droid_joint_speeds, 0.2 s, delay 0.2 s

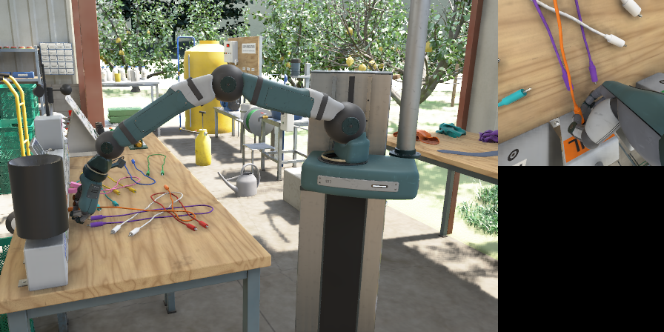R joints 69 65 58 26 -130, 303 -730 36, -16 -86 -49, 52 35 -78, 1, tips 23 36 107, 19 58 108, 7 45 62. Torso joints 657. Base. Camera 1301 85 482, -93 -27 -25, -28 96 1

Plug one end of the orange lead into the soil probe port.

[-0.01, -0.01, 0.03, -0.01, 0.00, 1.00, 0.000, 0.000, 0.000, 0.004, -0.003, -0.006, 0.000, 0.000, 0.000, 0.000, 0.000, 0.000, 0.00]
